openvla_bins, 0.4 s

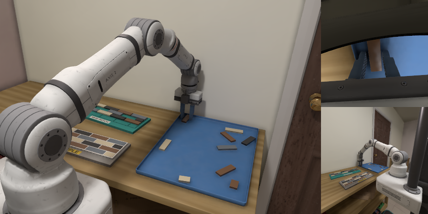R 116 40 1185, -3 91 42, 89 21 -40, 29. Base. Camera 549, 4 -91 -42

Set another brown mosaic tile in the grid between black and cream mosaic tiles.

128 126 127 128 128 128 0 128 128 128
